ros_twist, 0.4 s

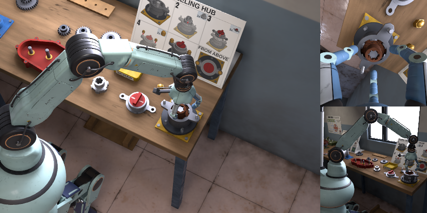R 393 -368 119, 0 0 -100, 99 10 0, 78, tips 0 -46 146, 40 23 146, -41 24 146. Base. Camera -426 -791 1834, 40 25 -88, 54 -84 1

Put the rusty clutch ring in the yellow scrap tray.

twist: {linear: {x: 0.000, y: 0.001, z: -0.039}, angular: {x: 0.00, y: 0.00, z: 0.00}}
gripper: {position: 0.043}
thumb: {thumb_x: 0.000, thumb_y: 0.030, thumb_z: 0.000}
index: {index_x: -0.023, index_y: -0.014, index_z: 0.000}
middle: {middle_x: 0.025, middle_y: -0.015, middle_z: 0.000}
cmd_vel: {linear: {x: 0.000, y: 0.000}, angular: {z: 0.000}}
